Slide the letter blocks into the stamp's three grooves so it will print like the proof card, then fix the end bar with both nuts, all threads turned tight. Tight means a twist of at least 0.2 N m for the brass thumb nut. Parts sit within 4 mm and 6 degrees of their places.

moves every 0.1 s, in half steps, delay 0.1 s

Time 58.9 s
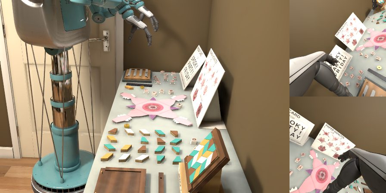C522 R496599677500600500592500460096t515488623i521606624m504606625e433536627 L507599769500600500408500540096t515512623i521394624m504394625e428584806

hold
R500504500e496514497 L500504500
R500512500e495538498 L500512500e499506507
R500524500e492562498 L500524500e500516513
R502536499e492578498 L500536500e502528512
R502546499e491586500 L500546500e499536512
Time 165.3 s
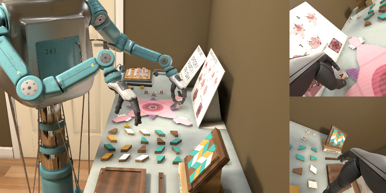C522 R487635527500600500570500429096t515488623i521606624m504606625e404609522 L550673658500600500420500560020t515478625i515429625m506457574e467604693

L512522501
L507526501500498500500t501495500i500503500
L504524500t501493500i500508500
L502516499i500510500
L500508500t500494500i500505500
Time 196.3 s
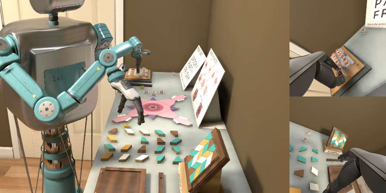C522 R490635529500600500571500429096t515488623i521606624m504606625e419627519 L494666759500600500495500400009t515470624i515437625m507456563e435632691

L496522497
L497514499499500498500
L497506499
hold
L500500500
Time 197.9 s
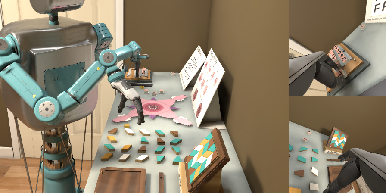C522 R490635529500600500571500429096t515488623i521606624m504606625e419627519 L493672758500600500496500400009t515470624i515437625m507456563e434634689

L499512503
L499510507
L500506513
L501504520t501489497i502511497
L501502522t500496499i500504499
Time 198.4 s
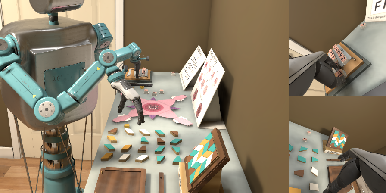C522 R490635529500600500571500429096t515488623i521606624m504606625e419627519 L493673761500600500496500400009t515470624i515437625m507456563e436633690

L501502518t500501500i500499500
L499502512t500501500i500498500
Lt500501500i500498500
Lt500502500i500498500
Lt500503500i500497500
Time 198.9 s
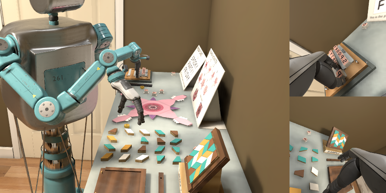C522 R490635529500600500571500429096t515488623i521606624m504606625e419627519 L493673764500600500496500400013t515473624i515434625m507456563e437632691

L500500500
Lm500501503
Lm500501504
L500498500
L500488500i500499500m500500501
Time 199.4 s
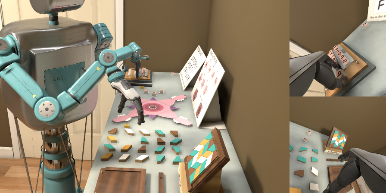C522 R490635529500600500571500429096t515488623i521606624m504606625e419627519 L493673764500600500496500400016t515475624i515432625m507457567e437632691

L501478497t500501500i500499500m500500502
L499474482i500499500m500500504
L498478462m499500505
L498492446m499500505
L501508443m500500502
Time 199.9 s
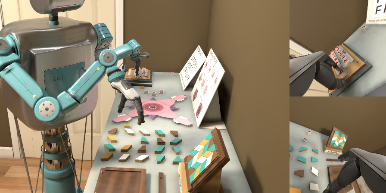C522 R490635529500600500571500429096t515488623i521606624m504606625e419627519 L493668757500600500496500400017t515476624i515430625m506457572e433634689

L501520472m500500502
L501526506
L501520522
L501508522500502500500
L501500520
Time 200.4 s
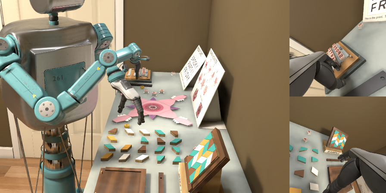C522 R490635529500600500571500429096t515488623i521606624m504606625e419627519 L493673756500600500496500400017t515476624i515430625m506457574e434635688

L500500516
L500500509
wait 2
Li500498501
R500498500
R500488500e500498516 L500492500e504496498
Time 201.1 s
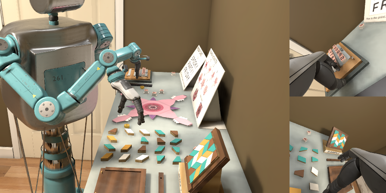C522 R490635529500600500571500429096t515488623i521606624m504606625e419627519 L493673758500600500495500400017t515476624i516431626m506457574e434634689

R499470503e497488533 L501476502i499498500e509488495
R499456503e497474540 L501460502e512480493
R498450501e497468540 L498450501i500500499e512476493
R499450498e498466539 L500448500i500501500e512474493
R502456499e498468538 L500454500e514474492
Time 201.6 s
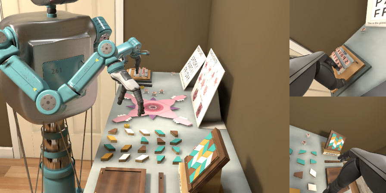C522 R490623529500600500571500429096t515488623i521606624m504606625e419621528 L493662758501600500495500400018t515476624i515430625m506457574e437629688

R502472499e493472538 L500468500e514478488
Re491488534 L500484500e514490488
Le510500493
hold
hold
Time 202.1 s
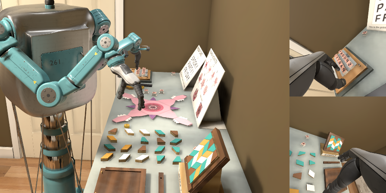C522 R490620529500600500571500429096t515488623i521606624m504606625e417618535 L493658758500600500496500400017t515476624i515430626m506457574e440627685

hold
L503500489500516500500t500502500i500499500
L510502476500538500500
L517504464500560500500
L523506454500576500500
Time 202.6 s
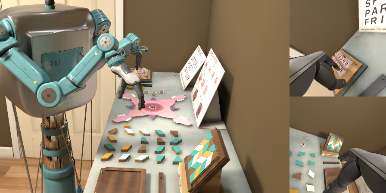C522 R490620529500600500571500429096t515488623i521606624m504606625e418618535 L495658754500600500471500404020t515478624i515429626m506457574e434627684

L524506448500586500500
L525506446500588500500
L526504447499588498500
L526506447499588498500
L524506448497590499500
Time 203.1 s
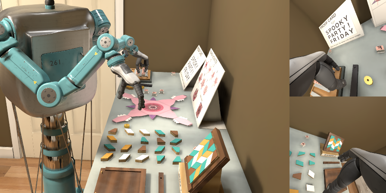C522 R490620529500600500571500429096t515488623i521606624m504606625e418618535 L502660740500600501412500453020t515478624i515429626m506457574e423620687

L526504447497590499500e509474529
L526504447499588498500e524480528
L526504447499588498500e534482529
L525506446498588501500e547482532
L525506446498590501500
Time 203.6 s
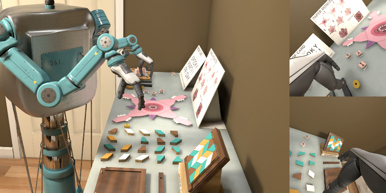C522 R490620529500600500571500429096t515488623i521606624m504606625e417618535 L509661726500600500405500532020t515478624i515429626m506457574e430615695

L526506447500590500500
L524504448500588500500
L526504447500588500500
L526506447500588500500
L525512450500588500500
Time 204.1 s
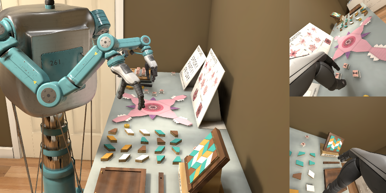C522 R490620529500600500571500429096t515488623i521606624m504606625e417618535 L515663712501600500459500591020t515478624i515429626m506457574e448610701

L524518451498586501500
L521528459498584501500
L515536469500580500500
L508534482500558500500
L504528491500534500500
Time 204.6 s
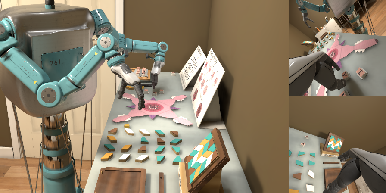C522 R490620529500600500571500429096t515488623i521606624m504606625e417618535 L520670702500600499528501596020t515478624i515429626m506457574e468607700

L503516496500514500500
L502508499502506499500
hold
hold
hold
hold
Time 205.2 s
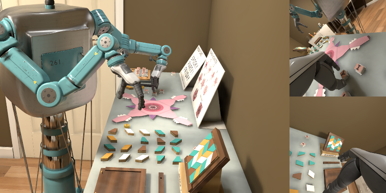C522 R490620529500600500571500429096t515488623i521606624m504606625e417618535 L520673702500600500535500594020t515478624i515429626m506457574e470607699

hold
L497506495
L494514489500498500500
L494522489
L496526493500498500500t501497500i500504500
L498524496t501491500i500507500
L499518498t500490500
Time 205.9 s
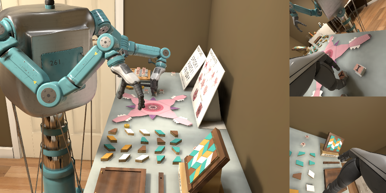C522 R490620529500600500571500429096t515488623i521606624m504606625e417618535 L519678700500600500534500594017t515476624i515431626m506457574e469609698

Lt500495500i500507500
Lt500501500i500503499
Lt501495498i501509497m500500499
Lt501488496i502513496m500500497
Lt501483495i502515495
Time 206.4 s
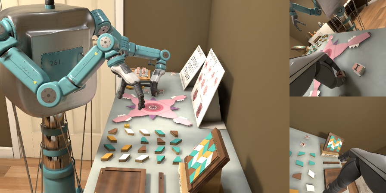C522 R490620529500600500571500429096t515488623i521606624m504606625e417618535 L519679700500600500534500594010t515472624i515437625m506457573e470610697

Lm500500497
Lm500500497
Lt502484495m500500497
L500498500m500500497
L500488500
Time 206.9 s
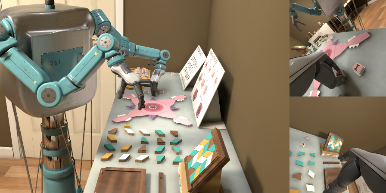C522 R490620529500600500571500429096t515488623i521606624m504606625e417618535 L519679700500600500534500594009t515470624i515437625m506457568e470610697

L500472500500498500500t502485496m500500497
L499454503500484500500
L496442505498466501500m500500497
L489442517498442501500
L481452533500422500500
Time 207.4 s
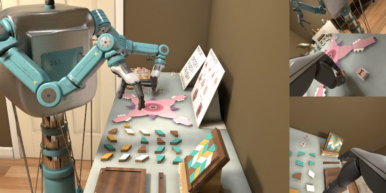C522 R490620529500600500571500429096t515488623i521606624m504606625e417618535 L519669701500600500517500599009t515471624i515437625m506456564e461608701

L474470548500414500500m500499499
L467488556500412500500
L466498559500412500500
L466500559500412500500
L466500559500412500500
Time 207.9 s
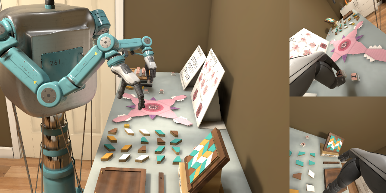C522 R490620529500600500571500429096t515488623i521606624m504606625e417618535 L511663714500600500442500581009t515471624i515437625m507456563e438612699

L464500560500412500500
L463500558500412500500
L465500557502412499500
L466500559502412499500
L466500559499412498500
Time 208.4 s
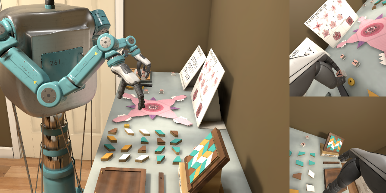C522 R490620529500600500571500429096t515488623i521606624m504606625e417618535 L502663730500600500401500514009t516471624i515437625m507456563e422616691

L468502558499414498500
L468502558500412500500
L468500558501412502500
L466500559503412501500e516530475
L468502558502412499500e532534478
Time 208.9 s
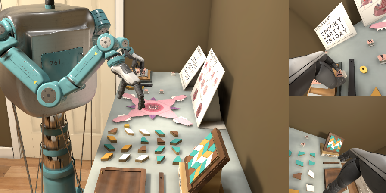C522 R490620529500600500571500429096t515488623i521606624m504606625e417617535 L493663746500600500421500438009t516471624i515437625m507456563e420621684

L467504556500412500500e543532486
L469514553501414502500
L474524548501420502500
L483528532501442502500
L491526516499466503500
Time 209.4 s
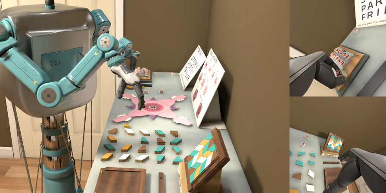C522 R490620529500600500571500429096t515488623i521606624m504606625e418618535 L485666760501600500485500401009t516471624i515437625m507456563e432628682

L497518506499484503500
L499508503501494502500
hold
hold
L502500499500500500500
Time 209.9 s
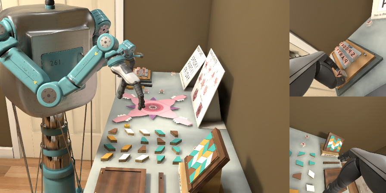C522 R490620529500600500571500429096t515488623i521606624m504606625e418618535 L484669761500600501496501400009t516471624i515437625m507456563e435629682

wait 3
L501506502
L501514502500502500500
L501516502t500484495
L501514502
L500512504
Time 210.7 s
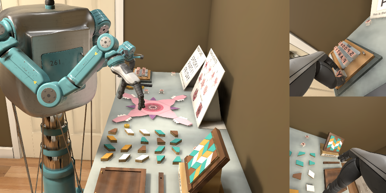C522 R490620529500600500571500429096t515488623i521606624m504606625e418618535 L484672762500600501495501400009t515470624i515437625m507456563e435629681

L501510506
L500506513
L500504521t502489497i502511497
L500504534t501496499i501504499
L501504540t500501500i500499500
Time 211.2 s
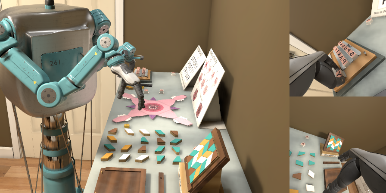C522 R490620529500600500571500429096t515488623i521606624m504606625e418618535 L484673765500600501495501400009t514471624i515437625m507456563e437627684

L501502540t500501500i500498500
L500502534t500501500i500498500
L500498521500500500500t500502500i500498500
Lt500504500i500497500
Lt500503500
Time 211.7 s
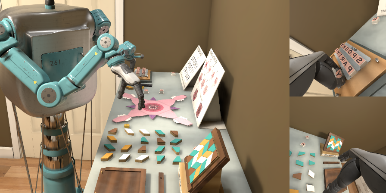C522 R490620529500600500571500429096t515488623i521606624m504606625e418618535 L484673773500600500495500400014t514473624i515434625m507456563e441624689

Li500498500m500501505
L500498500t501500500m500500506
L500480500t501500500i500499500m500500506
L500460500m500500503
L500452500m500500502
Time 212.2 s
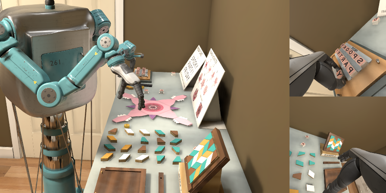C522 R490620529500600500571500429096t515488623i521606624m504606625e418618535 L485670773500600500495500400017t515475624i515431625m507456569e440623690

L500458500m500500502
L500474500m500500502
Lm500500502
Lm500500502
Lm500500502
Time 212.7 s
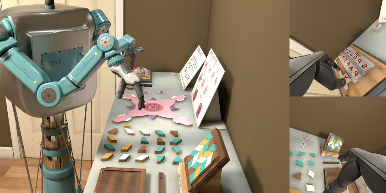C522 R490620529500600500571500429096t515488623i521606624m504606625e418618535 L484663773500600500495500400017t515475624i515431625m507456572e439622691

B501499499
B502495492
B504486479
B507476464
R497500495 B510468450
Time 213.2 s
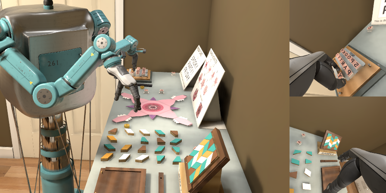C522 R483620519500600500566500425096t515488623i521606624m504606625e411618528 L492664763500600500489500401017t515475624i515431625m507456574e441622683

B511461440
B512457434
B513455431
B513455430
B512457434
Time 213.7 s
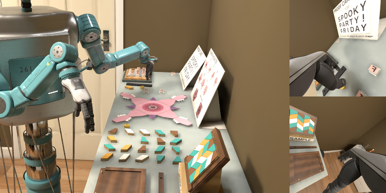C522 R445620478500600500546500411096t515488623i521606624m504606625e378618506 L515663712500600500465500406017t515475624i515431625m507456574e446622648

B510462441
B508469452
B507477464
B504487478
hold
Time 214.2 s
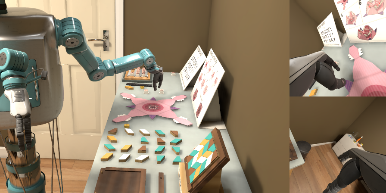C522 R415620458500600500530500405096t515488623i521606624m504606625e354618497 L523663677500600501450501414017t515475624i515431625m507456574e445622626

L504504503
hold
hold
hold
hold
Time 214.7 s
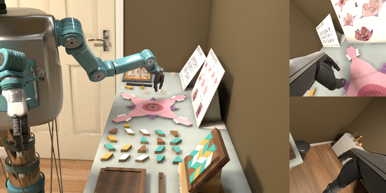C522 R415620459500600500530500405096t515488623i521606624m504606625e354618497 L523663678500600500450500414017t515475624i515431625m507456574e445622626

hold
L504500482500506500500t500502500i500498500
L509500461500514500500
L516500437500522500500
L522500418500528500500
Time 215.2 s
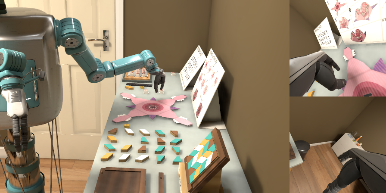C522 R415620459500600500530500405096t515488623i521606624m504606625e354618497 L525663670500600501442500419019t515477624i515429625m507456574e443624624

L526500404500534500500
L525500398498536501500
L526498397498536501500
L528500396498536501500
L528500396498536501500
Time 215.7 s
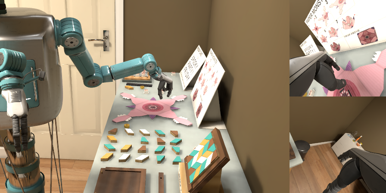C522 R415620459500600500530500405096t515488623i521606624m504606625e354618497 L532663644500600501419500441020t515477624i515429625m507456574e441628620

L526498397497536499500
L526498397499536498500
L526500397500538500500
L528500396498538501500
L528498396498536501500
